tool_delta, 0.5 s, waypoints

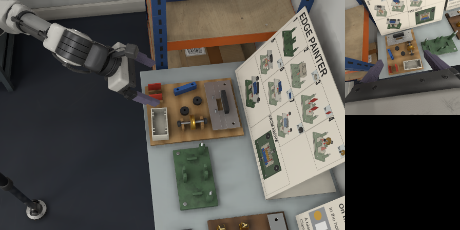R -58 818 560, 70 71 8, 11 0 -99, 110. Base. Camera 1017, -1 87 49, 100 1 0

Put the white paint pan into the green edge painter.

R407527591496497505500 B500500500
